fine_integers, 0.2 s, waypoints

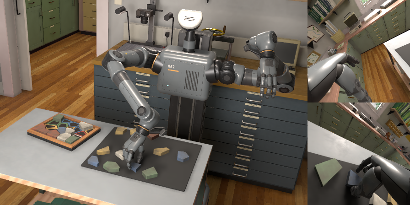R 628 -82 34, 2 -1 -100, 89 -45 2, 28, tips 17 15 124, 26 77 125, 6 44 75, -13 40 67. L 371 401 384, 0 0 -100, -96 -29 0, 96, tips 17 13 122, 29 -106 123, 6 -107 125, -18 -107 121. Base. Camera 1947 373 990, -87 -25 -42, -30 95 6
62814,-8181,3436,26595,16395,227,2833,1714,1526,12364,2622,7655,12518,560,4362,7467,-1309,4003,6667,37052,40116,38392,25234,-18701,6,9600,1686,1266,12195,2906,-10598,12349,560,-10691,12459,-1799,-10701,12100,0,0,0

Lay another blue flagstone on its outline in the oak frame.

62809,-8120,3002,26588,16408,233,2711,1707,1580,12363,2625,7580,12517,560,4362,7405,-1319,4014,6623,37041,40115,38396,25235,-18702,5,9600,1684,1263,12196,2906,-10598,12349,560,-10690,12459,-1799,-10702,12099,-2,0,-2
